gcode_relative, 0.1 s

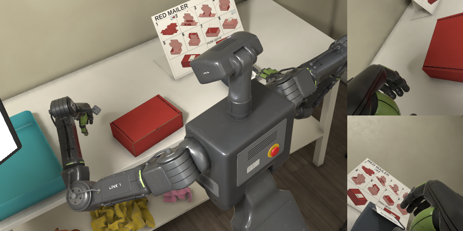R 335 -448 98, 87 -11 -48, 47 -7 88, 35, tips 15 22 124, 21 72 125, 4 71 125, -13 72 122, -27 75 110. L 546 239 183, 1 -1 -100, -70 71 -1, 40, tips 15 -19 124, 21 -75 125, 4 -74 125, -13 -75 122, -27 -77 109. Base. Camera -654 700 1391, 59 -41 -69, -64 -76 -9

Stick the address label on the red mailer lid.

T1 G91 G1 X9.1 Y-0.7 Z-5.5 A0.0 B0.0 C0.0 S31.5
T1 M100 (thumb) 0.1 -1.1 0.0
T1 M100 (middle) 0.0 1.3 0.0
T1 M100 (ring) 0.0 -1.2 0.0
T1 M100 (little) 0.0 -3.7 0.0
T2 G91 G1 X0.5 Y-0.1 Z-0.2
